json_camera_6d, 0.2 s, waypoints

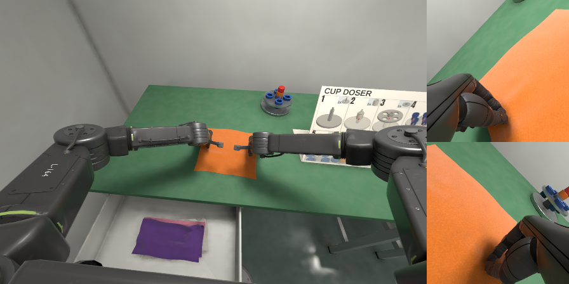R 159 43 714, 0 64 77, 16 -76 63, 0, tips 13 27 103, 15 37 103, 5 36 61, -8 34 55, -18 33 49. L -23 18 733, 1 64 76, -17 75 -63, 0, tips 13 -37 105, 13 -47 106, 5 -36 63, -8 -34 56, -18 -33 50. Base. Head 5 50. Camera 1440, 0 -64 -77
{"right": {"position": [0.159, 0.043, 0.714], "rotation": [-0.986, -0.123, 0.108, 0.164, -0.755, 0.635], "gripper": 0.000, "thumb": [0.013, 0.027, 0.103], "index": [0.015, 0.037, 0.103], "middle": [0.005, 0.036, 0.061], "ring": [-0.008, 0.034, 0.055], "little": [-0.018, 0.033, 0.049]}, "left": {"position": [-0.023, 0.018, 0.733], "rotation": [0.986, 0.125, -0.114, -0.169, 0.754, -0.635], "gripper": 0.000, "thumb": [0.013, -0.037, 0.105], "index": [0.013, -0.047, 0.106], "middle": [0.005, -0.036, 0.063], "ring": [-0.008, -0.034, 0.056], "little": [-0.018, -0.033, 0.050]}, "base": [0.000, 0.000, 0.000], "head": [0.088, 0.873]}

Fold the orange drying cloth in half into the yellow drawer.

{"right": {"position": [0.159, 0.043, 0.703], "rotation": [-0.987, -0.123, 0.108, 0.164, -0.755, 0.635], "gripper": 0.000, "thumb": [0.015, 0.049, 0.095], "index": [0.019, 0.018, 0.092], "middle": [0.005, 0.036, 0.057], "ring": [-0.008, 0.034, 0.051], "little": [-0.017, 0.033, 0.046]}, "left": {"position": [-0.024, 0.016, 0.723], "rotation": [0.986, 0.130, -0.107, -0.168, 0.754, -0.635], "gripper": 0.000, "thumb": [0.013, -0.046, 0.102], "index": [0.015, -0.037, 0.104], "middle": [0.006, -0.037, 0.063], "ring": [-0.008, -0.034, 0.056], "little": [-0.017, -0.033, 0.050]}, "base": [0.001, 0.000, 0.000], "head": [0.097, 0.872]}
